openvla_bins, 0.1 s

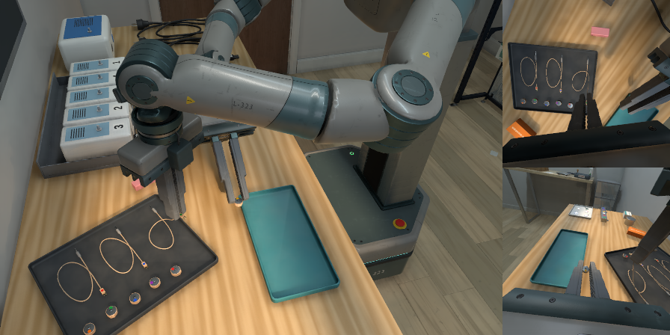R -26 52 754, 24 95 -21, -96 20 -21, 15. L -130 71 687, 0 73 68, 58 -56 60, 5. Camera 605, 0 -73 -68

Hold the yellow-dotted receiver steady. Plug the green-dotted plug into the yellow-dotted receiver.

137 126 129 127 127 126 1 131 116 117 128 112 114 0
